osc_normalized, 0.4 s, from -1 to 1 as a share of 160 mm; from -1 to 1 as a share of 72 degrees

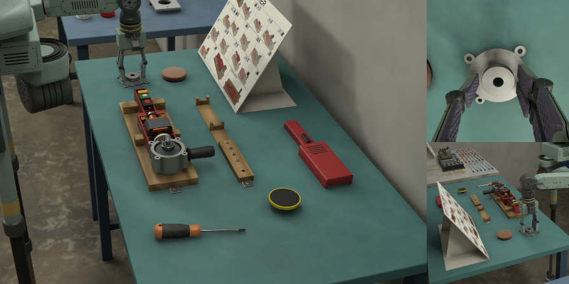R 507 311 26, 0 0 -100, -100 1 0, 52. Base. Camera 178 -1494 974, 26 79 -55, 95 -30 3

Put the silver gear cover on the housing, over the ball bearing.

[0.000, 0.000, 0.000, -0.002, -0.001, 0.000, 0.50, 0.000, 0.000, 0.000]
